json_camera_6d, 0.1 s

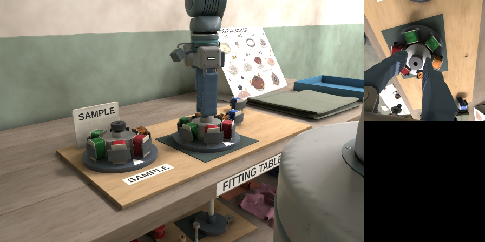R 54 -34 764, 1 96 29, -17 -29 94, 39. Camera 292, -1 -95 -31
{"arm": {"position": [0.054, -0.034, 0.764], "rotation": [-0.985, 0.059, -0.164, -0.174, -0.289, 0.941], "gripper": 0.039}}

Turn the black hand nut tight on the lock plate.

{"arm": {"position": [0.046, -0.032, 0.760], "rotation": [-0.767, 0.198, -0.610, -0.641, -0.215, 0.737], "gripper": 0.040}}
